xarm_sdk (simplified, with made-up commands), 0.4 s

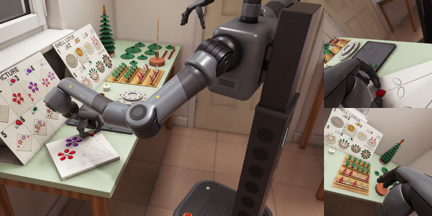R 419 -299 1096, 0 1 -100, 100 0 0, 96, tips 17 -13 122, 29 106 123, 6 107 125, -18 107 121. L 485 387 777, -7 0 -100, 6 100 -1, 8, tips 17 -28 107, 25 -62 109, 6 -44 65, -13 -42 58. Camera -252 1021 1455, 46 -73 -50, -83 -55 3
right.set_servo_cartesian([418.5, -299.0, 1095.7, -179.8, -0.4, 89.9])
right.set_gripper_position(850)
right.move_thumb(16.8, -12.7, 121.9)
right.move_index(29.1, 106.0, 123.5)
right.move_middle(5.6, 107.0, 124.6)
right.move_ring(-18.0, 106.8, 121.1)
left.set_servo_cartesian([485.3, 386.9, 776.9, -179.6, -4.0, 176.3])
left.set_gripper_position(73)
left.move_thumb(16.7, -28.0, 107.4)
left.move_index(25.3, -61.5, 109.3)
left.move_middle(5.6, -44.1, 65.0)
left.move_ring(-13.4, -41.5, 58.3)

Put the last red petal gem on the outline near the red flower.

left.set_servo_cartesian([484.5, 387.3, 781.8, -179.6, -4.0, 176.3])
left.set_gripper_position(96)
left.move_thumb(16.7, -26.8, 107.4)
left.move_index(25.1, -62.7, 109.3)
left.move_middle(5.6, -44.1, 64.9)
left.move_ring(-13.3, -41.6, 58.3)
